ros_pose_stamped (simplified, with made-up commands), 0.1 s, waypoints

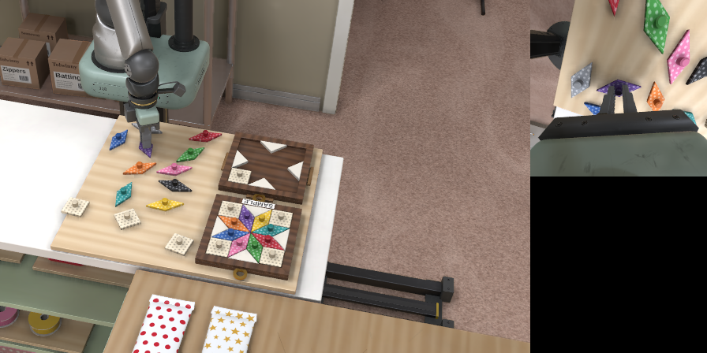R 356 162 39, 0 0 -100, 85 52 0, 13. Camera 1719 621 1265, -73 -8 -68, -17 98 7
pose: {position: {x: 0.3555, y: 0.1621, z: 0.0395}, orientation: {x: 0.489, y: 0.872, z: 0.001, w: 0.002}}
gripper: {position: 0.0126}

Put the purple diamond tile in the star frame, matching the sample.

pose: {position: {x: 0.3554, y: 0.1636, z: 0.0535}, orientation: {x: 0.492, y: 0.871, z: 0.000, w: 0.002}}
gripper: {position: 0.0000}
